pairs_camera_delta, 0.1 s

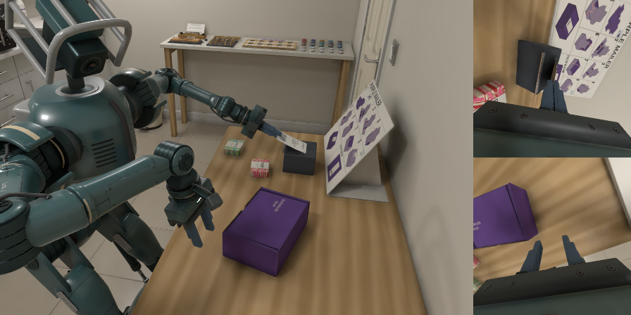R -74 169 826, 22 80 56, -47 59 -66, 40. L 146 -82 1324, 88 47 4, 42 -75 -52, 0. Base. Camera 706, 1 -87 -50

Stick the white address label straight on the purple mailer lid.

R: position x=+0 y=+0 z=+0 rotation rx=+0.0 ry=+0.0 rz=-0.1 | L: position x=-1 y=-30 z=-16 rotation rx=-0.1 ry=+0.0 rz=+0.0 grip=+1
